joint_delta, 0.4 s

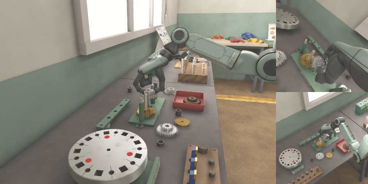R joints 9 12 97 25 -78 -32, 637 22 83, 1 10 -100, 90 43 5, 23, tips 22 27 129, 23 84 131, 8 54 76, -14 52 68. Torso joints 743. Base. Camera 417 767 395, 32 -87 -37, -94 -34 -1

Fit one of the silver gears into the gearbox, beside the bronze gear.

R500491463505541480485t500520493i503480490m500499500r500499500
